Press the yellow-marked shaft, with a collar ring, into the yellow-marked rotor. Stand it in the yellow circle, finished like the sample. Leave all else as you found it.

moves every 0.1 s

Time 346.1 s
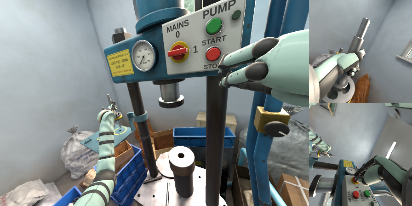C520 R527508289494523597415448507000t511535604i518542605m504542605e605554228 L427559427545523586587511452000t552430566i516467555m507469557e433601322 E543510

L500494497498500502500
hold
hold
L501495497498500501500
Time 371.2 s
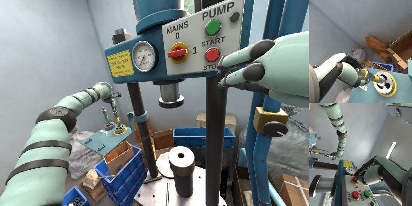C520 R527508289494523597415448507000t511535604i518542605m504542605e605554229 L422561416500600500535499406024t513479604i517442606m504442605e422526320 E543510

Lt501482495i500512497
Lt501480493i500514495m500507497
Lt501483495i499511497m500506498
L500498497500498500500t500494499i499503499m500502499
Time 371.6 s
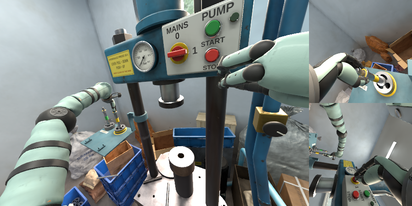C520 R527508289494523597415448507000t511535604i518542605m504542605e604554229 L422561416500600500535499406024t512479604i518443605m503442605e422526321 E543510

L500498497500497500500t501500500i499499500m500499500
Lt501501500i500499500m500499500
Lt501502500i500498500m500498500
Lt500502500i500498500m500498500
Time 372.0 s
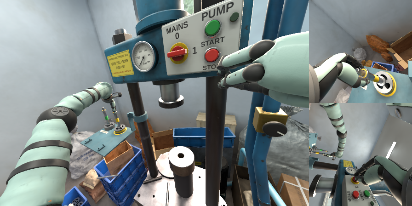C520 R527508289494523597415448507000t511535604i518542605m504542605e604554229 L421561416500600500538499407029t513482605i517440605m503440605e423526321 E543510

L500496497t500506500i500494500m500495500
L500487497t500510500i500490500m500490500
L500477496
L500470492500501500500
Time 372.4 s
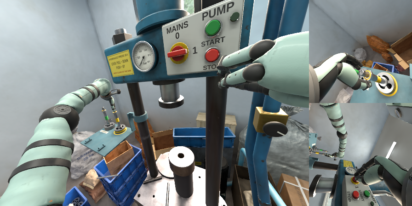C520 R527508289494523597415448507000t511535604i518542605m504542605e604554229 L421555416501600499537499407047t513490605i517430605m503431605e425525321 E543510

L498469487500504500500
L494479478500508500500
L492491471500511500500e451521487
L494497469500513500500e453546495
